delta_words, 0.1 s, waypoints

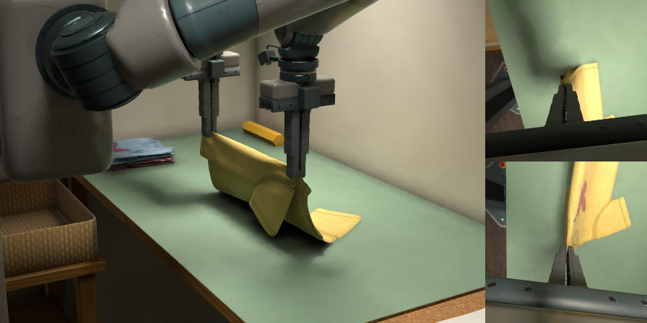R 96 396 1255, 0 100 0, 87 0 50, 4. L -72 396 1546, 0 100 1, 86 0 50, 3. Base. Camera 1332, 0 29 96, 100 0 0

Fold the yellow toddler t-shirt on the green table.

R right 24 up 58 ccw 3 close 3 L up 58 near 16 ccw 3 close 3 B500500500
